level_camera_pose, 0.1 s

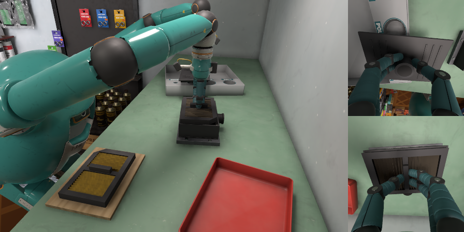R 83 308 667, 0 100 1, 9 -1 100, 6, tips 0 -11 145, 12 12 146, -12 12 146. L 104 283 955, 0 100 0, -8 0 -100, 23, tips 0 20 145, 12 -14 145, -12 -26 147. Base. Camera 402, 1 47 88, 100 -1 0
R521577417500600501509499600006t500500500i500500500m500500500 L526571489500600500492500400023t500500500i500500500m500500500 B500500500

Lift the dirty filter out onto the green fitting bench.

R515570416500600501509499600000t500522487i500481491m500481491 L526571489500600500492500400008t500486495m500525490
